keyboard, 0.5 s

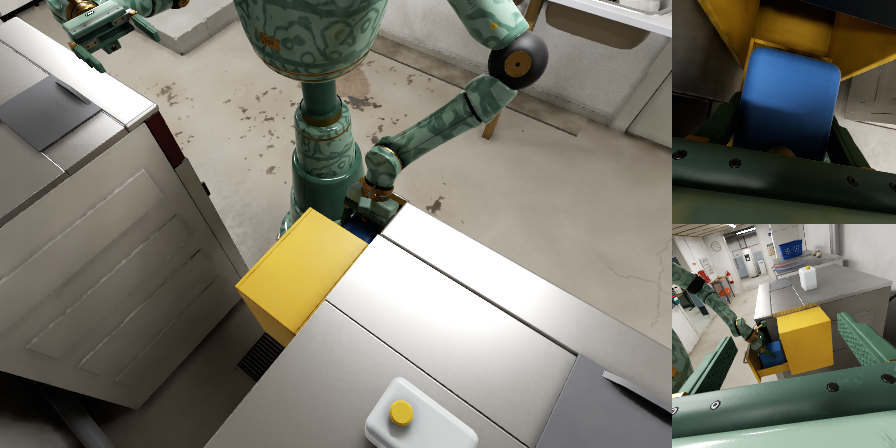R -418 444 677, 73 7 -68, -68 1 -73, 110. L 10 818 471, -30 86 -41, -80 1 61, 80. Camera 1774, -4 85 53, 100 5 0

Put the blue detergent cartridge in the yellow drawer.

L> a1 f20 x10
